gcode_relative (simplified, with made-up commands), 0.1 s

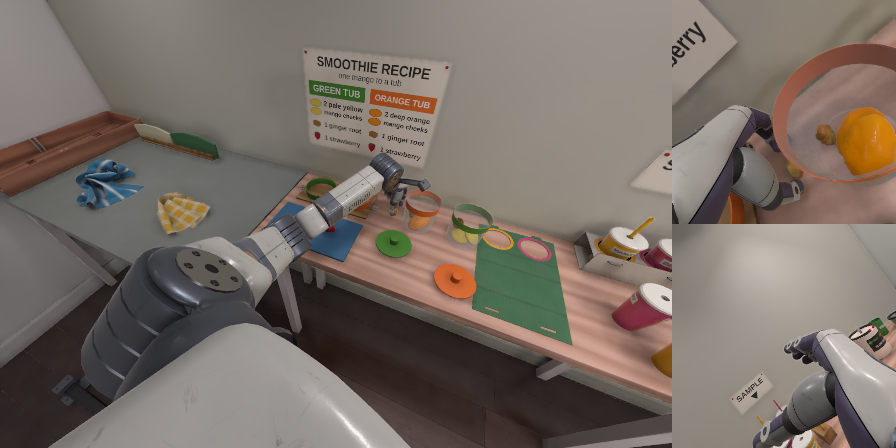R 460 -389 355, 71 70 -2, 66 -66 36, 96, tips 15 -12 123, 21 106 124, 4 106 125, -13 107 122, -28 104 102. L 687 411 27, 1 -4 -100, -95 -32 1, 43, tips 14 -18 125, 24 -76 125, 6 -76 126, -10 -40 66, -21 -39 60. Base. Head 48 45. Camera 105 60 599, 47 53 -71, 74 -67 0

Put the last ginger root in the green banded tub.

T2 G91 G1 X0.4 Y0.8 Z-3.6 A0.0 B0.0 C0.0 S42.5
